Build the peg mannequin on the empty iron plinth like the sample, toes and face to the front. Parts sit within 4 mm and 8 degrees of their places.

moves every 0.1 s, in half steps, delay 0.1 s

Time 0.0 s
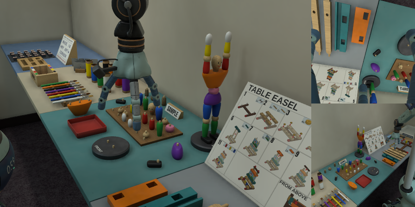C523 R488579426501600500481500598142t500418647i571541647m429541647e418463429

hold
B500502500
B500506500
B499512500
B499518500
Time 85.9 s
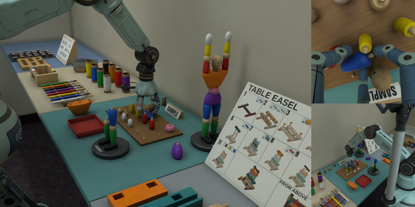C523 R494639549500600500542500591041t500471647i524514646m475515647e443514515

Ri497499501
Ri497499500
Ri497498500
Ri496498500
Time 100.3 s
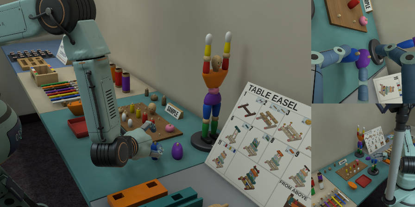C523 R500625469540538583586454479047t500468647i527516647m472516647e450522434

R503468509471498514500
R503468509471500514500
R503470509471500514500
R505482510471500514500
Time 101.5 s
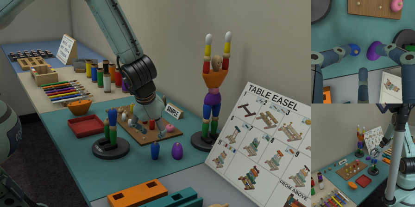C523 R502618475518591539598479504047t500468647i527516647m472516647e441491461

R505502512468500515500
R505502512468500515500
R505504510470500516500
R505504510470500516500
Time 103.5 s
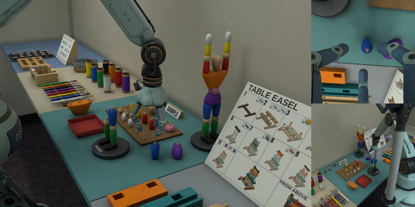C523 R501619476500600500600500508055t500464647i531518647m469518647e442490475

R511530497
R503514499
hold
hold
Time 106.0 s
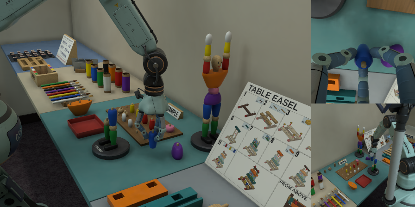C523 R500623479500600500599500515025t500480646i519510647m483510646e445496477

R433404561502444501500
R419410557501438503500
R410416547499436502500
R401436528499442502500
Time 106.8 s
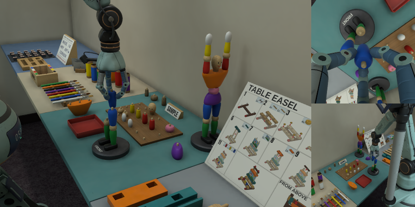C523 R465597494501600500563500577025t500480646i519510647m483510646e413467481

R488532498
R498518499
hold
hold
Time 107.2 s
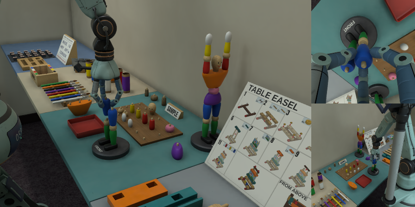C523 R462603493500600500561500579025t500480646i519510647m483510646e415468482

R500500500
R502504501503500503500
R502508501505498506500
R502510501t500509496m511493495
R500510500
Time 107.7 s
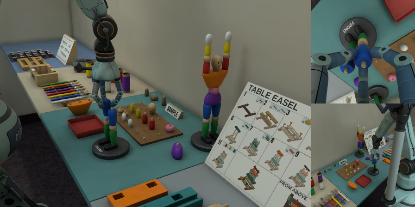C523 R462604493498600501561500579025t500480646i519510647m483510646e416469482

R500508500
R500508500
R500508500
R500508500
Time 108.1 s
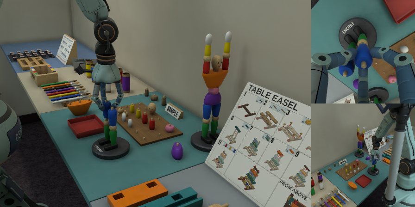C523 R462606493498600502561500580025t500480646i518511647m483510647e418470482

R500508500
R500510500
hold
hold
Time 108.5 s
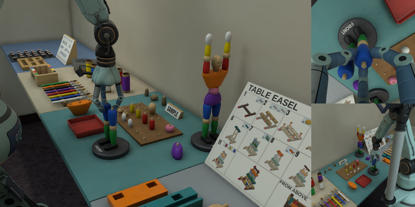C523 R462608493498600502561500580025t500480646i518511647m483510647e419471482

hold
Rt500505498i494496497m506496497
Rt500501500i499500500m501500500
Rt500498500i502501500m498501500
Rt500496500i503502500m497502500
Rt500493500i506503500m494504500
Rt500494500i505503500m494503500
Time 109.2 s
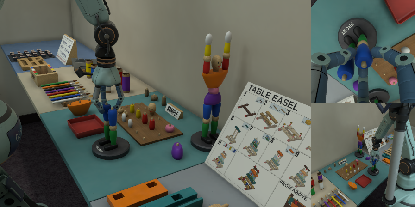C523 R462608493498600502561500580029t500478647i520512647m481511647e419471482

Ri503502500m496502500
hold
R500498500
R500494500
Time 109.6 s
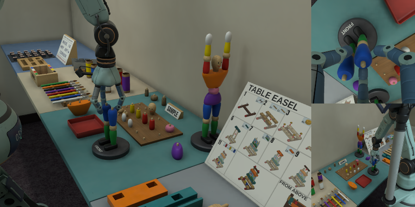C523 R462608493498600502561500580041t500472647i525514647m476514647e419471482

R500484500
R500472500
R500466500
R498466499
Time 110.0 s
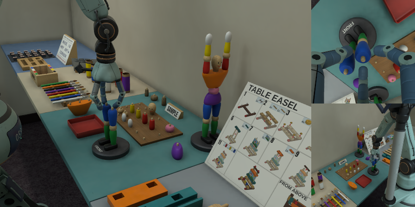C523 R462603493498600502561500580041t500472647i525514647m476514647e417469482

R500472500
R500486500
hold
hold
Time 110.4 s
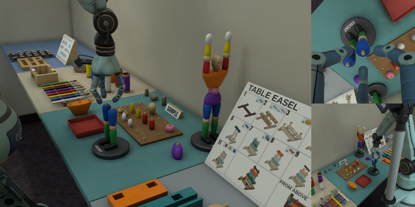C523 R462599493498600502561500580041t500472647i525514647m476514647e412466481

R507484498t500495500i504502500m496502500
R520468498499500497500t500484500i514508500m486508500
R550466493497500497500t500484500i514508500m486508500
R579476487497498497500t500488500
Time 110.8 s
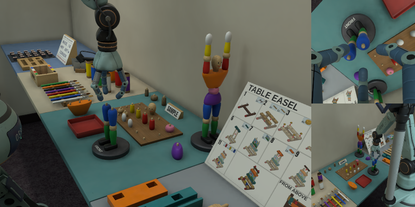C523 R465594493499600501561500580058t500462647i532518647m469518647e411465480

R602502482499496497500
R613526481501494498500
R613548481500494500500
R608558481500494500500
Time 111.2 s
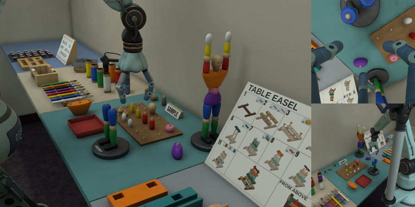C523 R487596489499600500558500582074t500455647i539523647m461522647e422472480

R605566480501492498500
R600574481499492497500
R593580483499494497500
R584580486501494498500
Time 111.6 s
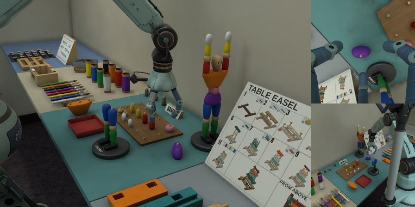C523 R509611484499600500554501584074t500455647i539523647m461522647e441490479

R564578489
R542570492
R522552496
R508534500
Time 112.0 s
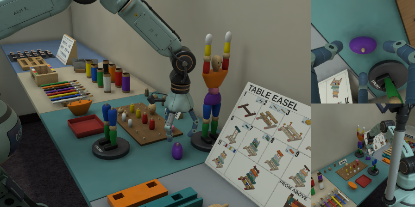C523 R522626482499600500552501586074t500455647i539523647m461522647e453509478

R502516501
hold
hold
R496518501t500505500i496497500m505497500
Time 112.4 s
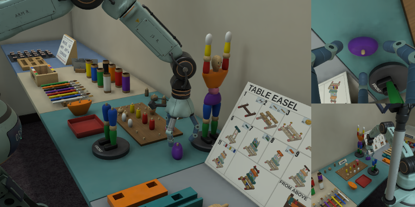C523 R522629482499600500552500586074t500455647i539523647m461522647e454513478

R494534500
R494544500t500505500i496497500
R496544499t500505500i495497500m505497500
R498538499t500505500i495498500m505497500
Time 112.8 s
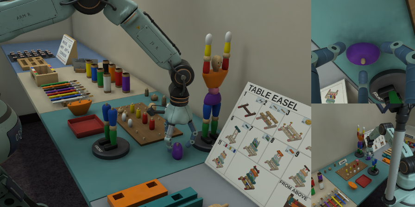C523 R521637482499600500552500586064t500460647i535520647m466520647e456516478

R500526500t500505500i495497500m505497500
R500514500t500505500i495497500m505497500
Rt500505500i495497500m505497500
Rt500505500i495497500m505497500
